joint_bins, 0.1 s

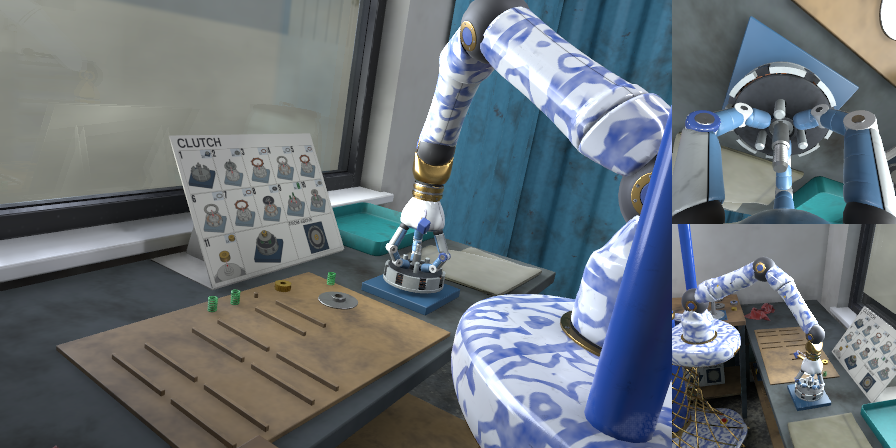R joints -15 56 -27 85 31 46 -55, 597 -22 58, 1 0 -100, 85 53 1, 28, tips 0 -24 132, 18 9 132, -18 10 132. Torso joints 528. Base. Camera -345 534 426, 90 -36 -27, -33 -93 13

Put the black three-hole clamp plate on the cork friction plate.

128 128 128 128 128 128 128 23 128 125 130 132 131 131 124 131 132 128 128 128 128
